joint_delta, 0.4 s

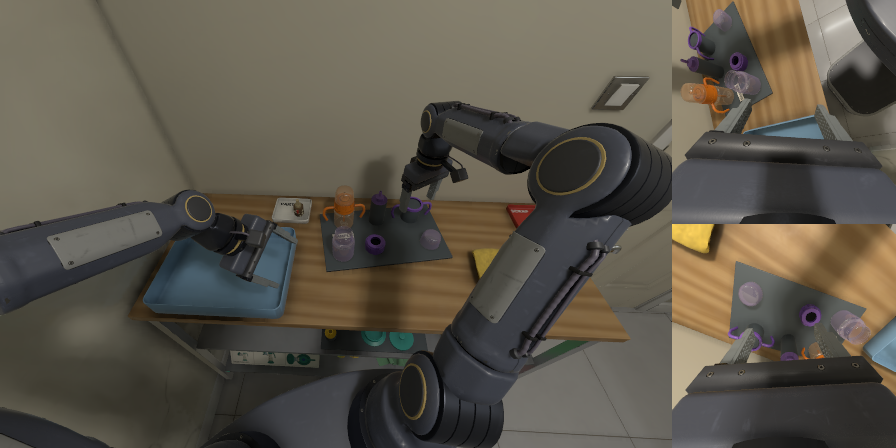R joints 23 21 10 82 -24 74 -20, 469 -393 216, 0 1 -100, -21 98 1, 86. L joints -2 23 25 109 5 45 66, 393 -16 215, -1 -56 -83, -69 60 -40, 92. Torso joints 535. Base. Camera 47 -26 706, 63 -21 -75, -31 -95 0

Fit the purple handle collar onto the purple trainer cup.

R529645500334477510350500 L688664691635770083430500
